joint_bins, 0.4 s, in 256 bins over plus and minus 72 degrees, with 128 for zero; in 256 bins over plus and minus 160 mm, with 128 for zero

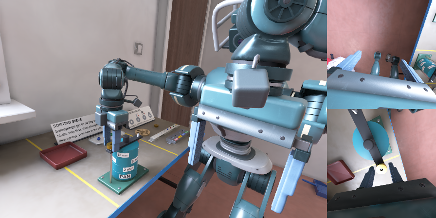R joints 101 55 -97 113 -83 90 -123, 416 -228 160, -1 0 -100, -1 100 0, 40. L joints 116 36 -95 94 -68 98 -121, 457 151 291, 0 0 -100, 0 -100 0, 110. Torso joints 309. Base. Camera 685 210 439, -72 -63 -28, -67 73 10

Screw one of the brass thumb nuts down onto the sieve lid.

126 128 130 128 127 129 95 93 128 128 128 128 128 128 128 255 128 128 128 128
